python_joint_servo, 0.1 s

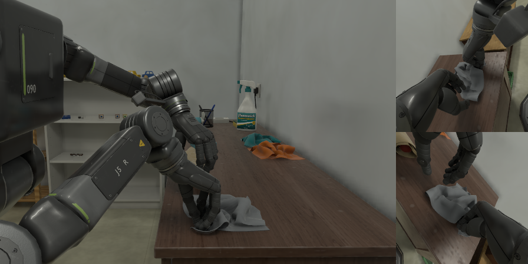R joints 30 29 -49 123 20 -85 37, 401 -70 814, 0 0 -100, 93 37 0, 0, tips 12 49 123, 19 48 125, 3 46 125, -12 47 122, -27 49 109. L joints 63 42 -74 126 47 -70 39, 392 56 878, -1 0 -100, -74 67 1, 24, tips 15 -27 124, 21 -66 125, 4 -66 125, -12 -67 121, -28 -69 109. Torso joints 276. Base. Camera 377 -670 1108, 4 98 -18, 100 -4 1
right.servo_j([0.526, 0.505, -0.850, 2.153, 0.347, -1.486, 0.649])
right.gripper.move(0.000)
right.move_thumb(0.012, 0.049, 0.123)
right.move_index(0.019, 0.048, 0.125)
right.move_middle(0.003, 0.046, 0.125)
right.move_ring(-0.012, 0.047, 0.122)
right.move_little(-0.027, 0.049, 0.109)
left.servo_j([1.105, 0.732, -1.284, 2.196, 0.828, -1.216, 0.683])
left.gripper.move(0.024)
left.move_thumb(0.015, -0.027, 0.124)
left.move_index(0.021, -0.066, 0.125)
left.move_middle(0.004, -0.066, 0.125)
left.move_ring(-0.012, -0.067, 0.121)
left.move_little(-0.028, -0.069, 0.109)
torso.move(0.276)
base.move(0.000, 0.000, 0.000)

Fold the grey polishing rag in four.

right.servo_j([0.523, 0.506, -0.851, 2.150, 0.346, -1.481, 0.648])
right.move_thumb(0.017, 0.067, 0.116)
right.move_index(0.020, 0.036, 0.120)
right.move_middle(0.004, 0.041, 0.122)
right.move_ring(-0.012, 0.048, 0.122)
left.move_middle(0.004, -0.067, 0.125)
left.move_ring(-0.012, -0.067, 0.122)
